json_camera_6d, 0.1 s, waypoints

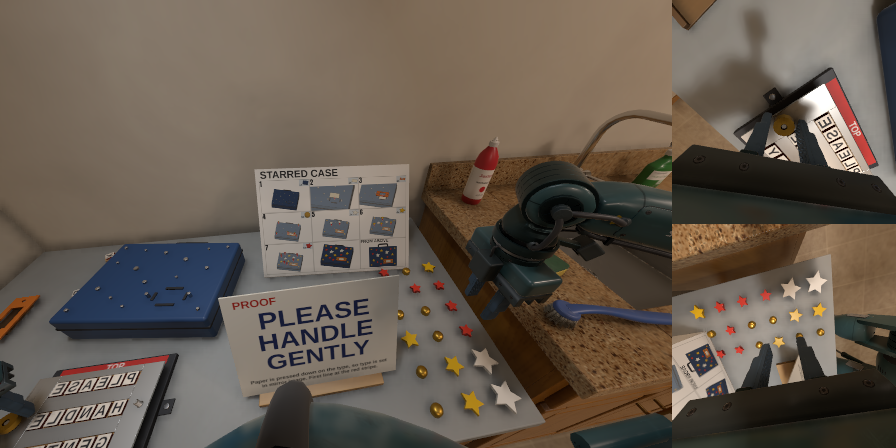R 244 129 398, 0 78 63, 15 62 -77, 35. L -535 321 383, 1 77 63, 63 -50 60, 35. Base. Camera 544, 0 -78 -62
{"right": {"position": [0.244, 0.129, 0.398], "rotation": [0.989, -0.091, 0.118, 0.149, 0.619, -0.771], "gripper": 0.035}, "left": {"position": [-0.535, 0.321, 0.383], "rotation": [-0.776, -0.397, 0.490, 0.631, -0.495, 0.597], "gripper": 0.035}, "base": [0.000, 0.000, 0.000]}

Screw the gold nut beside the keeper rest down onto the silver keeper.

{"right": {"position": [0.244, 0.130, 0.398], "rotation": [0.989, -0.091, 0.118, 0.149, 0.619, -0.771], "gripper": 0.035}, "left": {"position": [-0.535, 0.321, 0.383], "rotation": [-0.967, 0.165, -0.196, -0.256, -0.610, 0.749], "gripper": 0.035}, "base": [0.000, 0.000, 0.000]}
